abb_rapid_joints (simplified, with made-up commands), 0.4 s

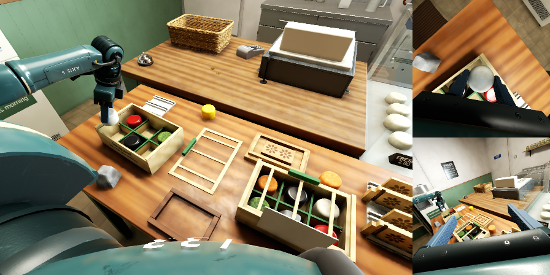R joints -3 38 47 120 -66 79 -36, 379 -344 1209, 63 77 -7, 77 -63 -5, 110. L joints 55 78 -59 85 -111 99 131, 380 574 987, -20 26 -94, 81 59 0, 52. Torso joints 470. Base. Head 30 46. Camera 99 40 1399, 60 35 -72, 50 -87 0
T_ROB_R: MoveAbsJ [-2.8,37.6,46.7,119.9,-66.1,78.9,-36.0], v10, fine, tool0;
T_ROB_R: g_MoveTo 110.0;
T_ROB_L: MoveAbsJ [54.5,78.2,-58.8,85.4,-110.8,98.8,131.3], v10, fine, tool0;
T_ROB_L: g_MoveTo 51.7;
Set_torso [470.4];
Set_base [0.0,0.0,0.0];
Set_head [29.9,45.9];

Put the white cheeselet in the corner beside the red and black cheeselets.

T_ROB_R: MoveAbsJ [-2.8,37.5,46.7,119.9,-66.1,78.9,-36.1], v10, fine, tool0;
T_ROB_L: MoveAbsJ [54.9,75.7,-58.4,84.8,-110.9,100.9,136.7], v40, fine, tool0;
T_ROB_L: g_MoveTo 48.6;
Set_base [0.0,0.2,0.0];
